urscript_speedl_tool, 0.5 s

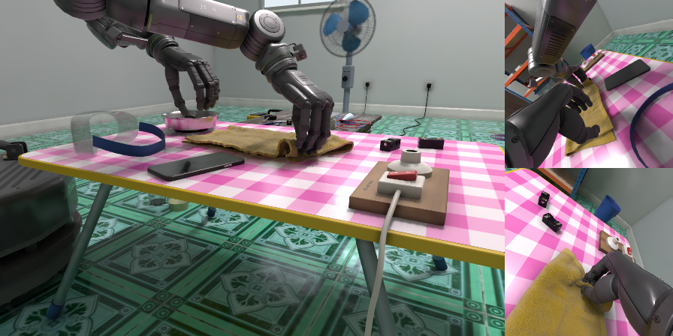R 107 142 628, 1 100 0, 75 -1 -66, 3, tips 14 34 125, 21 51 126, 3 52 125, -13 47 122, -27 49 109. L -126 82 736, 21 97 -16, -77 26 59, 40, tips 15 -19 124, 21 -74 125, 4 -74 125, -13 -74 122, -28 -77 109. Camera 492, 0 28 96, 100 1 0

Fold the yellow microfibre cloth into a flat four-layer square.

speedl(in_tool([-0.002, -0.020, -0.058, 0.00, 0.00, 0.00]), a=5) # right
rq_move(255) # right
set_thumb([0.000, 0.000, 0.000]) # right
set_index([0.000, 0.000, 0.000]) # right
set_middle([0.000, 0.000, 0.000]) # right
set_ring([0.000, 0.000, 0.000]) # right
set_little([0.000, 0.000, 0.000]) # right
speedl(in_tool([-0.001, -0.001, 0.001, 0.00, 0.00, 0.00]), a=5) # left
rq_move(149) # left
set_thumb([0.000, 0.000, 0.000]) # left
set_index([0.000, 0.000, 0.000]) # left
set_middle([0.000, 0.000, 0.000]) # left
set_ring([0.000, 0.000, 0.000]) # left
set_little([0.000, 0.000, 0.000]) # left
